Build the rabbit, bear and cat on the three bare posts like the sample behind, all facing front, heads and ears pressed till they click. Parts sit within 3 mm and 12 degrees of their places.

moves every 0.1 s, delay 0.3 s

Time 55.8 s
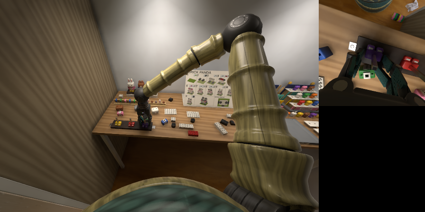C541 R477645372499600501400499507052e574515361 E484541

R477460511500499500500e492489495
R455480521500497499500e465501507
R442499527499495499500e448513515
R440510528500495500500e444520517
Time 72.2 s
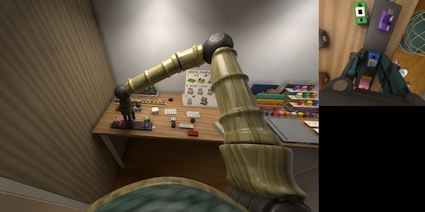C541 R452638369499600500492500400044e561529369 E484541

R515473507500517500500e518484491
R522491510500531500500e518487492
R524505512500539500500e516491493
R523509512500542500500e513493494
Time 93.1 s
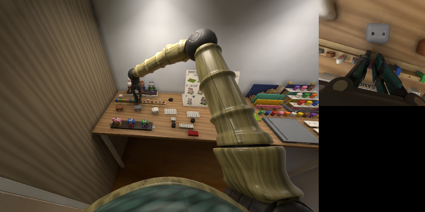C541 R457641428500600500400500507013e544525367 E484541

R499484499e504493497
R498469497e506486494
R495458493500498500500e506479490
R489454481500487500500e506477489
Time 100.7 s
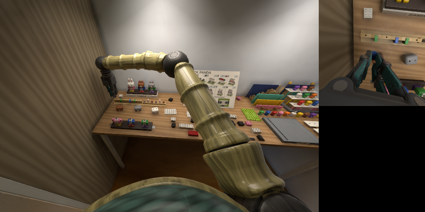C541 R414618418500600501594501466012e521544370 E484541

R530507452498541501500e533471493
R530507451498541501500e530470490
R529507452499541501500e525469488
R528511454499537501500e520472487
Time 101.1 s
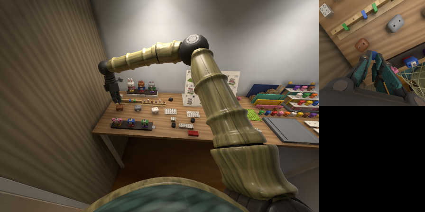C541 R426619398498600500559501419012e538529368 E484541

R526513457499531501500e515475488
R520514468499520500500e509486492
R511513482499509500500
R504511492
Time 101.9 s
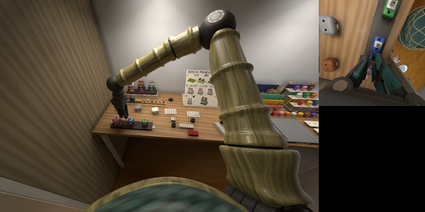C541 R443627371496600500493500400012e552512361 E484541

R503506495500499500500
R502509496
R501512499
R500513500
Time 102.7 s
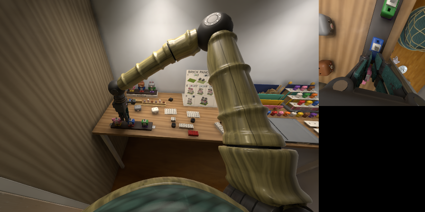C541 R444632370496600500494500400012e550514362 E484541

R500501500500500501511
hold
hold
hold
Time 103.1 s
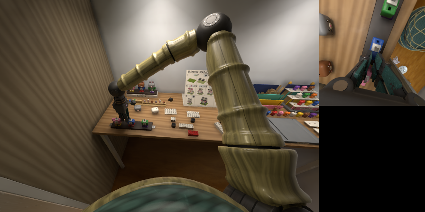C541 R444634370496600500494500400012e550514362 E484541

R500498500
R500492500e504500500
R499483502e506497499
R498472512500503500500e507492496
R497466524500509500505e505490494
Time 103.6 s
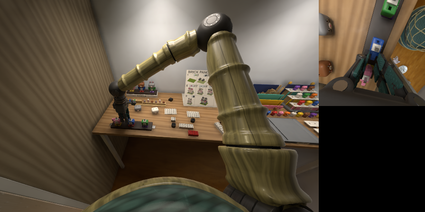C541 R444634370495600500494500400023e550514362 E484541

R496476536500521499500e497492495
R495491545500534499500e486496498
R495505548500540499500e479500500
R495511546500541499500e476504501
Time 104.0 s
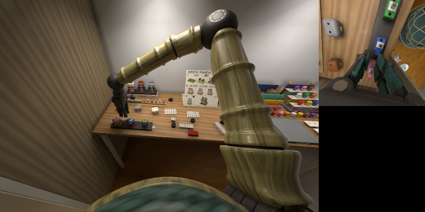C541 R443623375495600501488500401024e553511361 E484541

R495512545500542499500e475507501
R495511545500542499500e474509502
R495512545500542499500e473511503
R496513546500541500500
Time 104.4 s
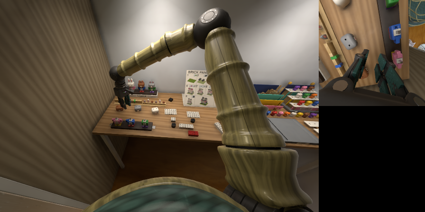C541 R441623395498600501438500422028e546512361 E484541

R495514545500538500500
R495515542500534500500
R496514531500522500500e483521506
R498512519501509500500
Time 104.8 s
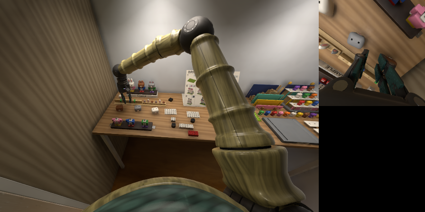C541 R439628412500600501406500466028e534517362 E484541

R500507508
hold
hold
hold
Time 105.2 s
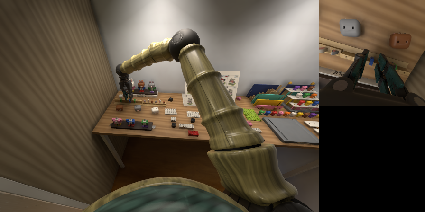C541 R438633428500600499400500507028e527525364 E484541

hold
hold
R498507500
R497515501
R497517501
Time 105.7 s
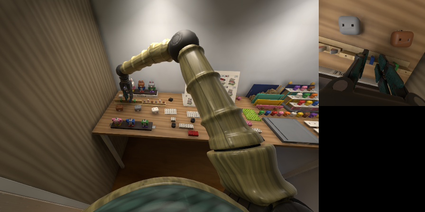C541 R438635429500600500400500507028e526526364 E484541

R498512501500500500472
R500505500
hold
hold
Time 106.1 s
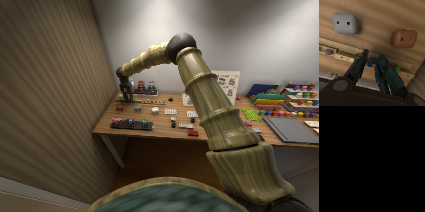C541 R437639429500600500400500507028e524528365 E484541

R500499500
R500494500
R500485499
R501469497e508484495
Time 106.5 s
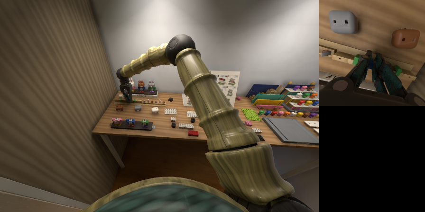C541 R436641429500600500400500507012e524529365 E484541

R502458492500498500500e513477493
R505455481499487500500e519472491
R508461468499474500500e526471491
R510476459498465499500e530479494
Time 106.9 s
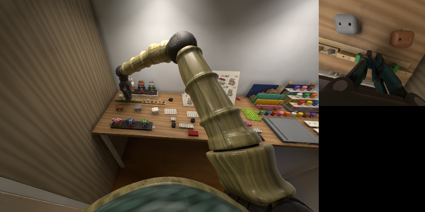C541 R437637429500600500400500507012e525525364 E484541

R512491454498458499500e530487498
R512503453498455499500e529494500
R512507452498455499500e527498501
R513508452498455498500e524501502
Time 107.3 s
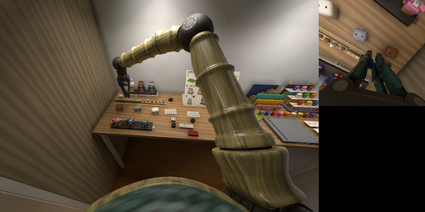C541 R440618417500600500404500474012e536514361 E484541

R513508452498455498500e522501502
R512509453498457498500e519502502
R511511455498461499500e516503502
R509512465499475499500e510503502
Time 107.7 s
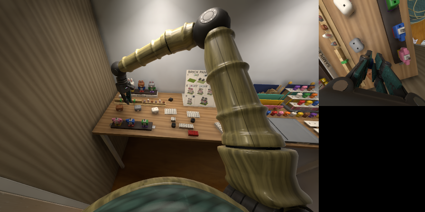C541 R445619399502600500434501425012e548511360 E484541

R506510478499489499500
R502506489
hold
R500500500
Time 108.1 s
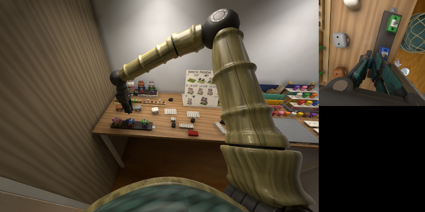C541 R450624378504600500490501400012e554512361 E484541

hold
hold
hold
R505499496
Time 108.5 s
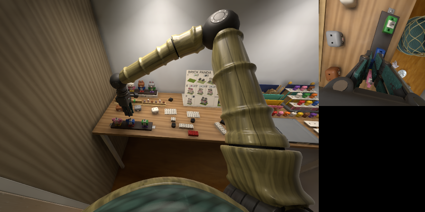C541 R451626375504600500493500400012e554512361 E484541

R512497491
R520497486500501501500
R524500483
R518509487499501500500e516502500
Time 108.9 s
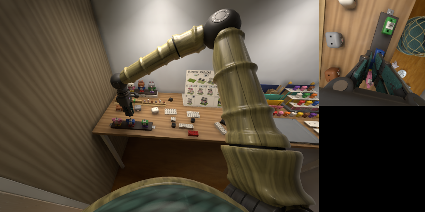C541 R453626374504600500493500400012e555512361 E484541

R510518493
R504519498
R501512499
R499508499
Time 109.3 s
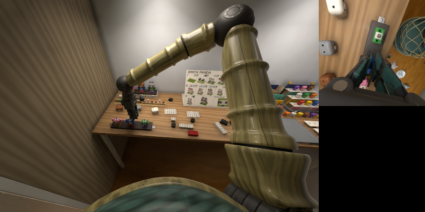C541 R461627369503600499492500400012e563509359 E484541

R499508500
R500506500
hold
hold
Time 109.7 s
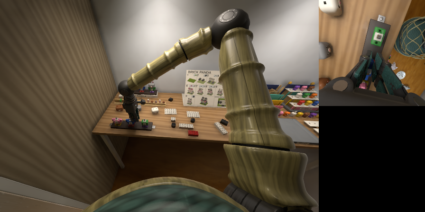C541 R461633368504600499492499400012e562512361 E484541

hold
R500500500500500500511
hold
hold
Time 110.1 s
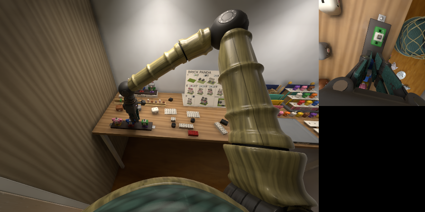C541 R461634368504600499492499400012e561512361 E484541

hold
R499499500
R499493500
R499484503e506496498
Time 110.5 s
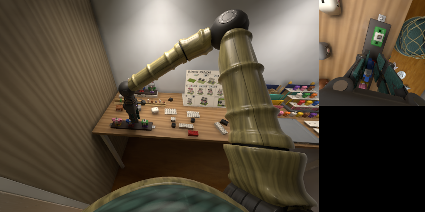C541 R461634368503600499491499400023e562512361 E484541

R497471513500497500500e510496497
R494466524500491500505
R490476536500479500500
R487492545500466501500e499524514
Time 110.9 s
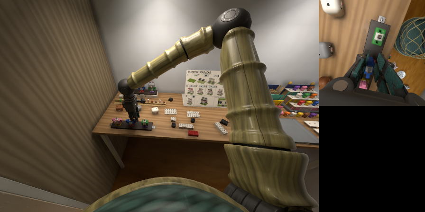C541 R461629370504600499492499400023e563511360 E484541

R487505548499460501500e497533518
R489511548499458501500e494534518
R488512546500457501500e491533516
R487512546501457501500e489533515
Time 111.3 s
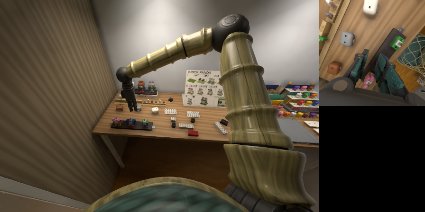C541 R457621386503600500529499404028e564515362 E484541

R487514547500458501500e487535514
R488514547500459501500e485533512
R488515546500461501500e482531510
R489515542500466501500e480529509
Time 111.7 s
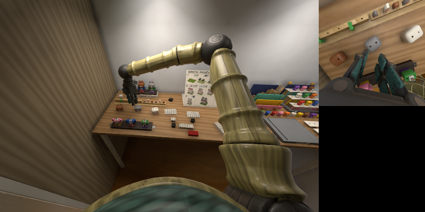C541 R452626406501600500580499440028e561530370 E484541

R491515531501479501500e484522506
R494512519501491500500
R497506508501497500500
hold
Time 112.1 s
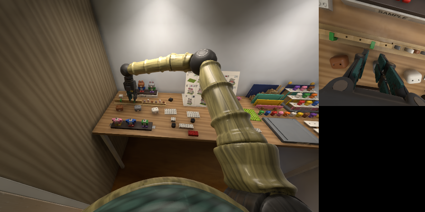C541 R447632425500600499599500488028e553544374 E484541

hold
hold
R499499501
R499499502
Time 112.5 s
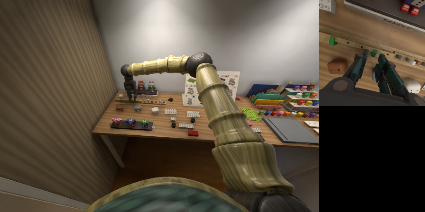C541 R446635429500600500600500493028e550547375 E484541

hold
hold
hold
hold
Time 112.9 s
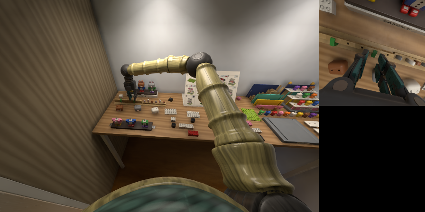C541 R446635429500600500600500493028e549547375 E484541

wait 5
R500507499500505500500
R501515498500509500500
R501516498500507500500
R501512499500503500472
R500506499
hold
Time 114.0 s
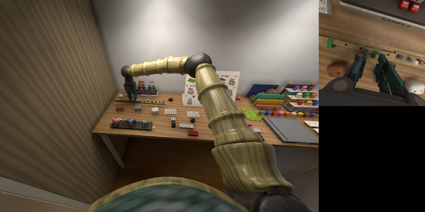C541 R446638429500600500599500486028e549548375 E484541

hold
R500499500
R500494500e503500500
R500485499e504495499
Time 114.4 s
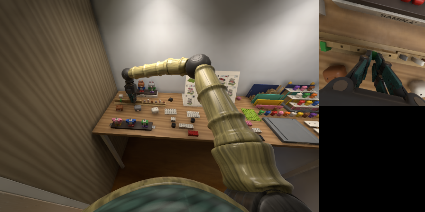C541 R446641428500600500599500483012e549549375 E484541

R501470497e507485496
R503457492501502500500e508477495
R507453479500511500500
R512458465499522500500
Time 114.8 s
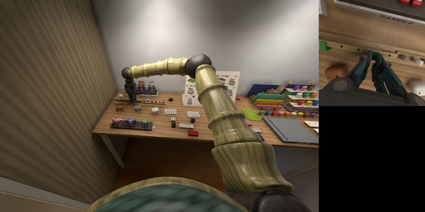C541 R446639428500600500599500483012e550548375 E484541

R516473455499532500500e527466488
R518489450499539500500e527472488
R519501448498542500500e525475488
R518505447498543501500e523475487
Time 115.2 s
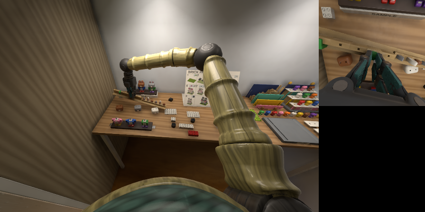C541 R449623422499600500596501472012e557535372 E484541

R518506447499542501500e520475486
R518507447499542501500e517475485
R518509447498541501500e513475485
R517513447497539502500e510477486
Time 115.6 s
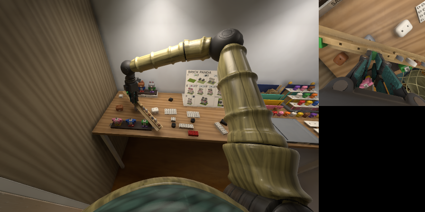C541 R456618401498600500565501424012e569523366 E484541

R514516461499526501500e505485491
R509515479499512500500
R503508493
hold
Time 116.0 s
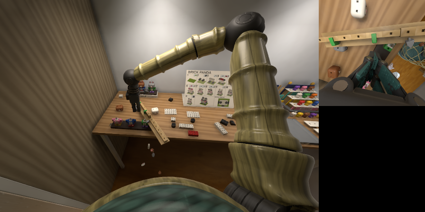C541 R464622379496600501511501401000e575512360 E484541

hold
R500500499500500500500
hold
R500500500
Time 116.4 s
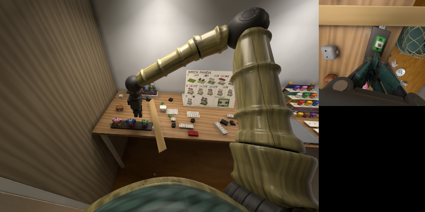C541 R467627370496600501494500400000e575511359 E484541

hold
hold
hold
hold
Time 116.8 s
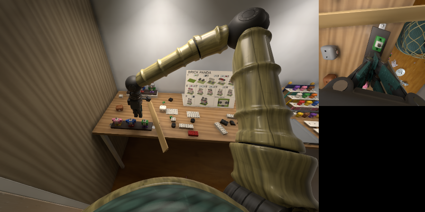C541 R467627370496600501494500400000e575511359 E484541

hold
hold
hold
hold
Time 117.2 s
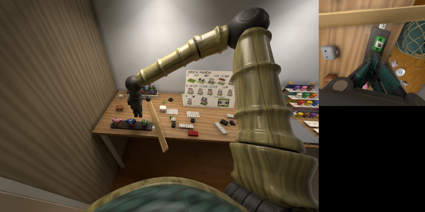C541 R467627370496600501494500400000e575511359 E484541

hold
hold
hold
hold
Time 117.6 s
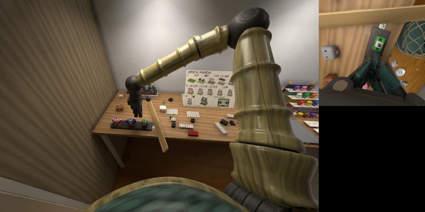C541 R467627370496600501494500400000e575511359 E484541

hold
hold
hold
hold
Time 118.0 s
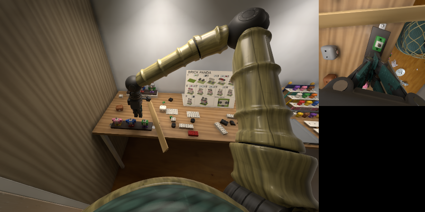C541 R467627370496600501494500400000e575511359 E484541

hold
R503497505500500500536
R508494513500502500500
R518497527500509500500
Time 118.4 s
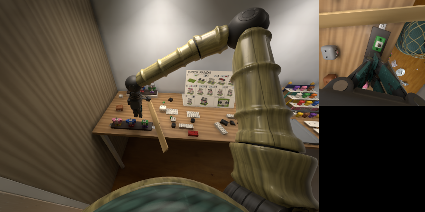C541 R467627370496600501494500400000e575511359 E484541

R526502539500517500500e519505499
R530506547500525499500e518507500
R532509550500531499500e513506500
R533510550500534499500e510505500
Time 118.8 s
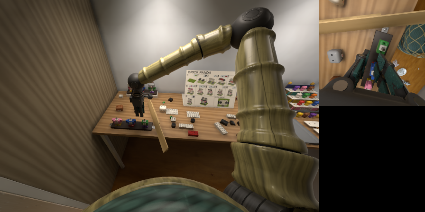C541 R471625377496600501488500401036e579511358 E484541

R533510550500535499500e507505501
R533511550500535499500e504507502
R532511550500534499500e502509504
R532511550499534499500e500509505
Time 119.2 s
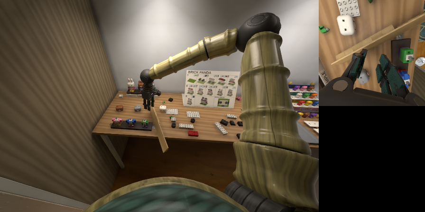C541 R485629398497600501447500415036e586514358 E484541

R532512550499534499500e498510506
R530515547500529499500e497514508
R527517541500522499500e497516509
R518516529501513499500e497514507
